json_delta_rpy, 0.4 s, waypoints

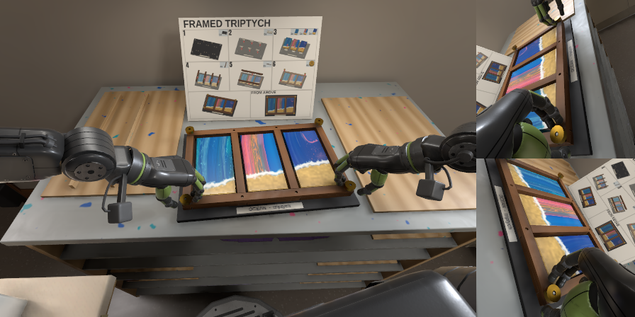R 301 -358 51, -1 1 -100, 85 53 0, 32, tips 14 23 124, 24 71 125, 6 70 125, -10 41 66, -21 40 59. L 370 28 50, 1 0 -100, -20 98 0, 32, tips 15 -23 124, 24 -70 125, 7 -71 125, -10 -40 66, -21 -40 59. Base. Head -16 50. Camera 95 -22 494, 62 -17 -77, -27 -96 0

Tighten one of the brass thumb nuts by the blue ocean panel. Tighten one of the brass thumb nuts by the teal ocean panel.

{"right": {"position": {"x": 1.9, "y": -0.5, "z": 0.0}, "rotation": {"roll": -0.3, "pitch": 0.1, "yaw": 2.9}, "thumb": {"thumb_x": 0.3, "thumb_y": -0.4, "thumb_z": -0.1}, "index": {"index_x": 0.1, "index_y": 0.3, "index_z": 0.0}, "middle": {"middle_x": 0.2, "middle_y": 0.8, "middle_z": -0.2}, "ring": {"ring_x": 0.0, "ring_y": 0.0, "ring_z": 0.1}, "little": {"little_x": -0.7, "little_y": 0.0, "little_z": -0.9}}, "left": {"rotation": {"roll": 0.2, "pitch": 0.0, "yaw": 4.7}, "grip": 0.34, "thumb": {"thumb_x": -0.6, "thumb_y": 0.9, "thumb_z": 0.1}, "index": {"index_x": 0.0, "index_y": -1.0, "index_z": 1.0}, "middle": {"middle_x": -1.0, "middle_y": 0.4, "middle_z": 0.0}, "ring": {"ring_x": -0.1, "ring_y": -1.0, "ring_z": -1.1}, "little": {"little_x": 0.3, "little_y": 0.0, "little_z": 0.0}}, "base": {"forward": 0.1, "left": 0.2, "turn_left": 0.0}, "head": {"pan": 1.1, "tilt": 0.0}}
